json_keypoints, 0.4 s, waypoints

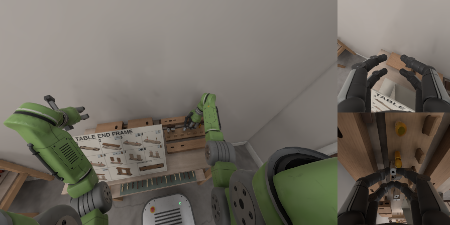R 543 -229 913, 0 37 -93, -100 -1 0, 9, tips 18 -13 146, 18 12 146, -18 6 146, -18 -5 147. L 510 354 1178, 66 24 -71, 39 -92 6, 29, tips 18 22 147, 18 -22 147, -18 -22 147, -18 22 147. Base. Camera 110 -14 1589, 65 -11 -75, -17 -98 0
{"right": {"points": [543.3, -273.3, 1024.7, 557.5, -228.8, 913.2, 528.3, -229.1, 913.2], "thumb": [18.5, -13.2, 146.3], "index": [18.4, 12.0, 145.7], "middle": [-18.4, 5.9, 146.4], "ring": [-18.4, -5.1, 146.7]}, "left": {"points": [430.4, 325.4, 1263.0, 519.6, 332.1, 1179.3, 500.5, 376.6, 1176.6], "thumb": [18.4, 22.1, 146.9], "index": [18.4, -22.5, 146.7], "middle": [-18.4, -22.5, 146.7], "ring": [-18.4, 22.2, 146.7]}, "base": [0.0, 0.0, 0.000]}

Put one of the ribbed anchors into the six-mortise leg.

{"right": {"points": [543.3, -273.1, 1027.0, 553.0, -228.8, 915.5, 533.0, -229.0, 915.5], "thumb": [18.5, 16.0, 129.4], "index": [18.4, -27.3, 119.8], "middle": [-18.4, -31.5, 117.9], "ring": [-18.4, 32.8, 116.7]}, "left": {"points": [430.3, 325.5, 1263.0, 519.4, 332.2, 1179.3, 500.4, 376.7, 1176.6], "index": [18.4, -22.3, 147.1], "middle": [-18.4, -22.3, 147.1], "ring": [-18.4, 22.9, 147.1]}}
